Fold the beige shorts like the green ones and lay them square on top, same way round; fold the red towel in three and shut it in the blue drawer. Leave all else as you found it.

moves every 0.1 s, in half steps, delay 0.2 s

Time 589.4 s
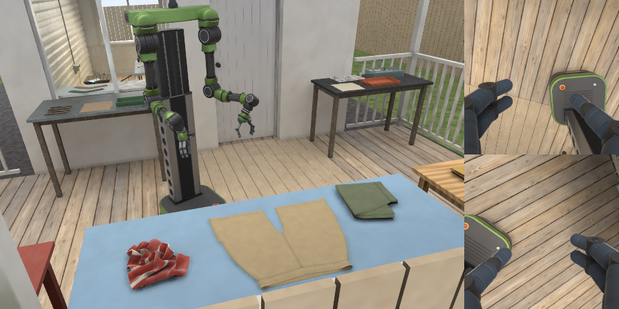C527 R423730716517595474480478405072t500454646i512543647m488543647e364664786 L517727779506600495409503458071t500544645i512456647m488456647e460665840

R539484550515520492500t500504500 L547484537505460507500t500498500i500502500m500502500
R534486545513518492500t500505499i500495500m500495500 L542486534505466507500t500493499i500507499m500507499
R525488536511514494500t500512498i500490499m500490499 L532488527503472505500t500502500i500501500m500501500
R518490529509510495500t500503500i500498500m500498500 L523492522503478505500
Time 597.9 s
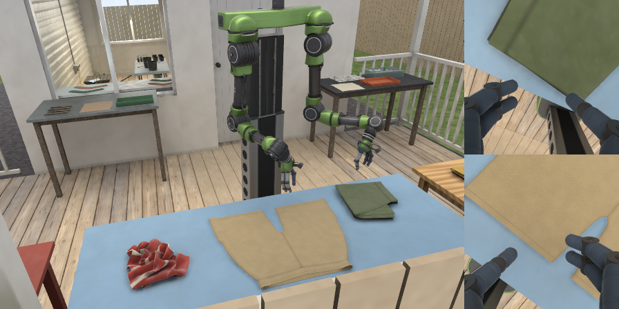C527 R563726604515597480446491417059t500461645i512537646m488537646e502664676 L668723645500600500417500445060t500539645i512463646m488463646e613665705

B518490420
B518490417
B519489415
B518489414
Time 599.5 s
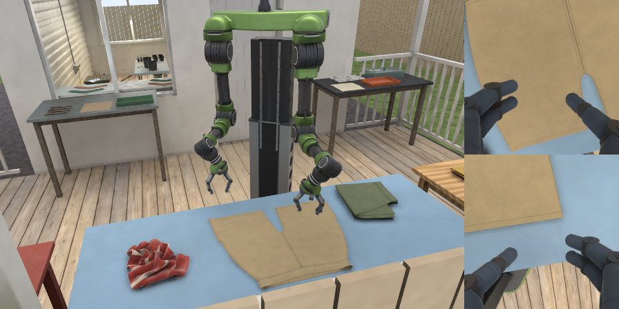C527 R474726603496597475402491485059t500461645i512537646m488537646e487664696 L574723552500600500403500525060t500539645i512463646m488463646e582665634

hold
hold
hold
hold
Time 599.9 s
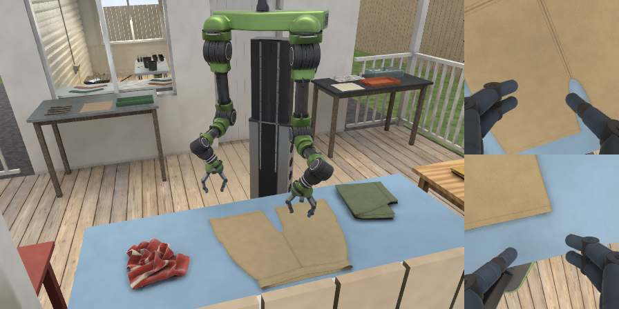C527 R469726605494597475401491489059t500461645i512537646m488537646e486664698 L567723550500600500404500530060t500539645i512463646m488463646e579665631

hold
hold
hold
hold
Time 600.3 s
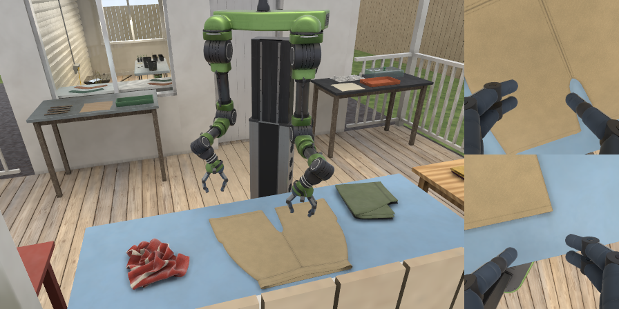C527 R469726605494597475401491489059t500461645i512537646m488537646e486664698 L567723550500600500404500529060t500539645i512463646m488463646e579665631

hold
hold
B499507501
B497520503
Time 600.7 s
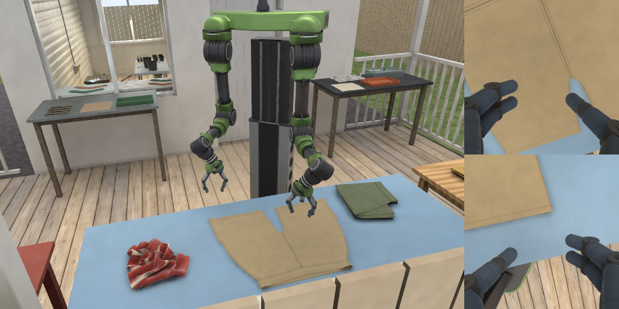C527 R469726605494597475401491489059t500461645i512537646m488537646e486664698 L567723550500600500404500529060t500539645i512463646m488463646e579665631

B495535505
B493542506
B493540506
B495529505
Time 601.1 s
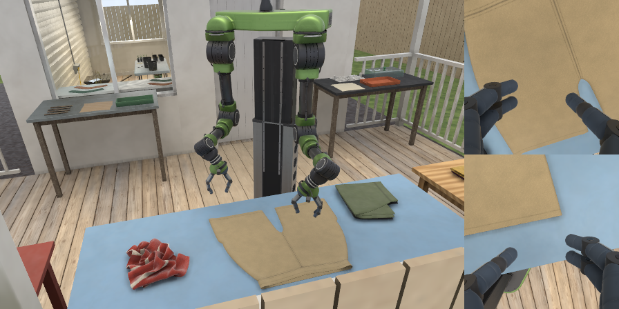C527 R477726602495597475401492488059t500461645i512537646m488537646e493664695 L576723548501600500404501529060t500539645i512463646m488463646e586665629

hold
hold
hold
hold
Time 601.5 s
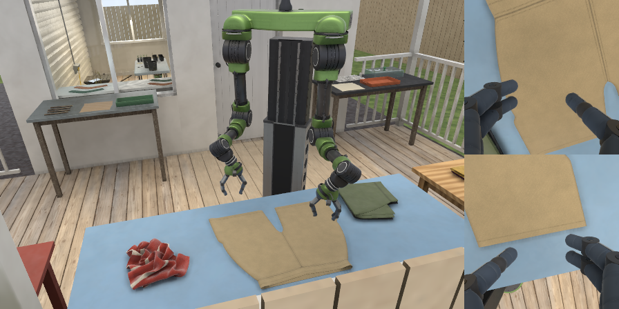C527 R492725597494597475401490487059t500461645i512537646m488537646e505664690 L591724544499600500404499527060t500539645i512462646m488463646e599665626

hold
hold
hold
hold
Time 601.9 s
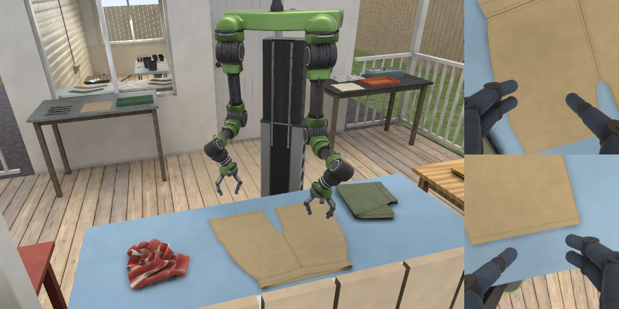C527 R487726599495597475401492487059t500461645i512537646m488537646e504664691 L586723545501600500404501528060t500539645i512463646m488463646e598665626

hold
hold
R494500503
hold
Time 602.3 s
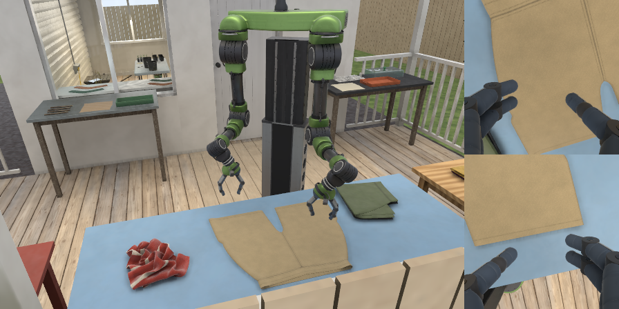C527 R489726598495597475401491487059t500461645i512537646m488537646e504664691 L588724544500600500404500527060t500539645i512462646m488463646e598665626

hold
hold
R513498504 L502500498
R523500506502500500500 L501500496500498500500
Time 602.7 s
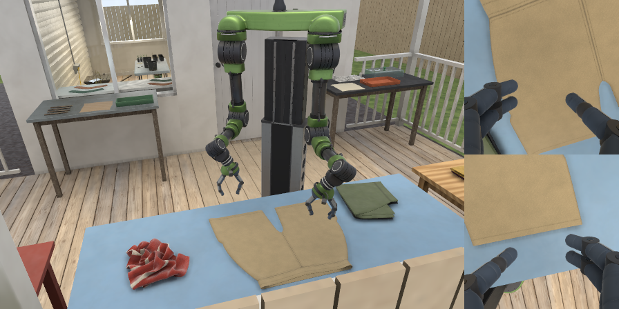C527 R489726598495597475401491487059t500461645i512537646m488537646e504664691 L588723545500600500404500527060t500539645i512463646m488463646e598665626

R540500507 L502500489
R555500510504500499500t500501500 L503502485500496500500
R573500510504500499500 L506504480500494500500
R588500514506500499500 L508508478500492500500
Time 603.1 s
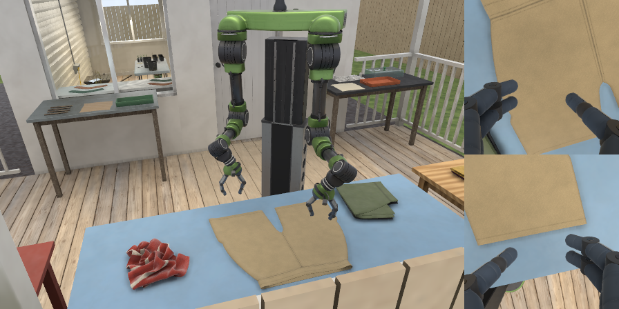C527 R492726598495597476401491487059t500461645i512537646m488537646e504664692 L588724543500600500404500527060t500539645i512463646m488463646e598665625

R596502514 L508508476500492500500
R598502514506500497500i500499500m500499500 L507510474500492500500t500499500i500501500m500501500
R598504514506500497500 L507510472498492500500
R598504514506500497500 L509512472498492500500
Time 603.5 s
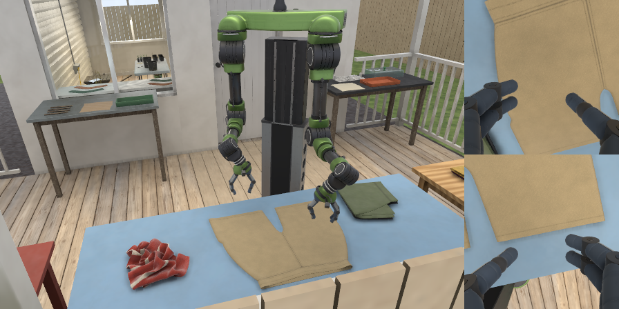C527 R505726600495598479401492487059t500461645i512537646m488537646e501663695 L589725540500600500403500523060t500539645i512463646m488463646e598665622

R599506516506500497500 L509512472498492500500
R599506516506500497500t500501500 L509512474500492500500t500499500
R599506516507500497500 L509514474500492500500
R598506514 L509514474500492500500
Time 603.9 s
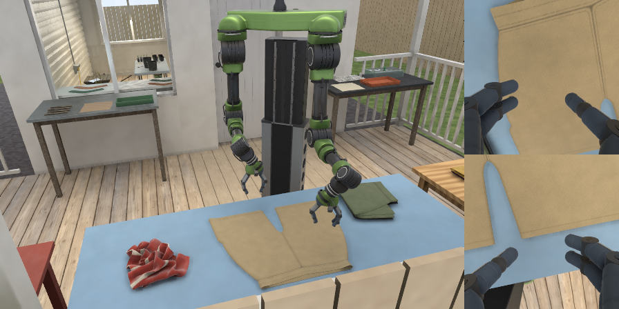C527 R520727602495598482401493487058t500461645i512537646m488537646e497663695 L590727535500600500402500519058t500538645i512463646m488463646e599665618

R598506512507498497500 L509514474500492500500
R596508512t500501500 L509516474500492500500
R596508512506500497500 L509516474500492500500
R596508514506500499500 L509516474498492500500
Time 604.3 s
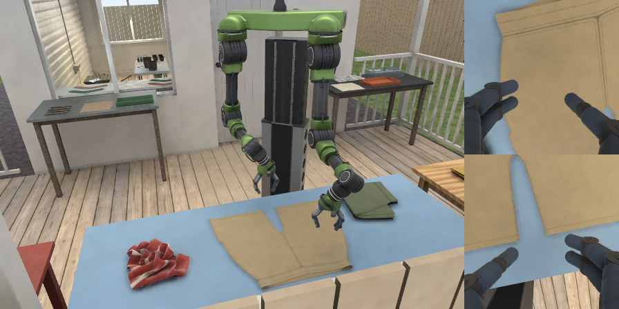C527 R533728603496599485401494487057t500462645i512537646m488537646e494664692 L591729531500600500401500515058t500538645i512463646m488463646e599664614

R596510514508500498500 L509518474498492500500
R596510512t500501500 L509518474500492500500
R594512513507500497500t500500501 L509518474500492500500
R594512513 L509518474500492500500
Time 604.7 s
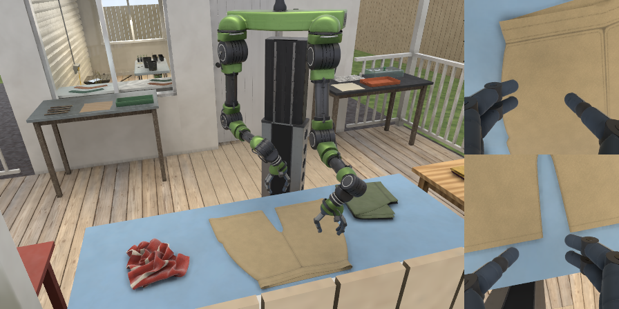C527 R550730605497599489401495486057t500463645i512537646m488537646e494665686 L593732527500600500401500511058t500538645i512463646m488463646e600664610

R592512513507500497500 L509518474500492500500
R592512513 L510520476498492500500
R592516513506500497500 L512520475
R592520513506500497500t500500499 L512522475498494498500
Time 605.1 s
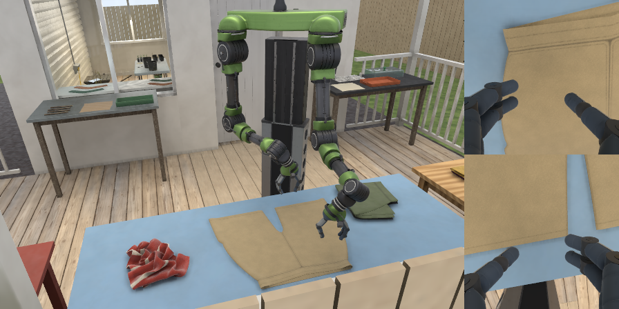C527 R564732607498600492401497486057t500463646i512537646m488537646e497665679 L595735522500600501400500506058t500538645i512463646m488463646e601662605

R592526513 L512524475
R592530511506500497500 L511526473500494500500
R590534511 L512526475
R587538510506500499500 L514528475500494500500
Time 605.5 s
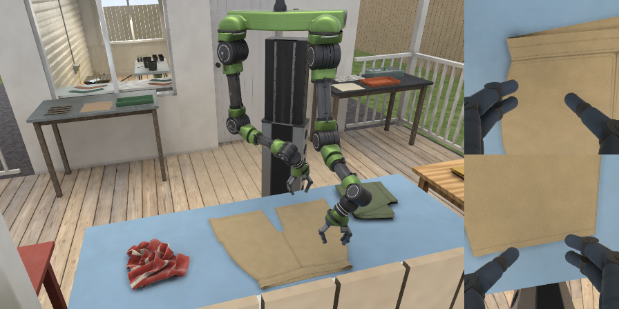C527 R578735608498600495401498486057t500463645i512537646m488537646e503665672 L596739518500600500400500504058t500538645i512463646m488463646e602661601

R587542510 L514530477
R585544510504500497500 L516530477500494500500
R580542511504500497500 L514528479
R569538509504500497500 L513524481500496500500
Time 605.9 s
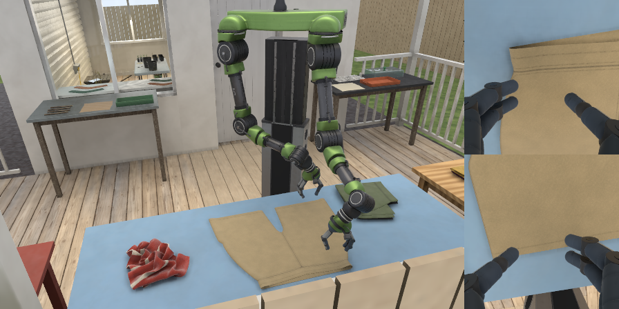C527 R592741609499600498401498486057t500463645i512537646m488537646e511664665 L599744514500600500400500501058t500538645i512463646m488463646e603659595

R556530508 L510520486
R542522506 L506514491498498498500
R525512505 L503508493
hold
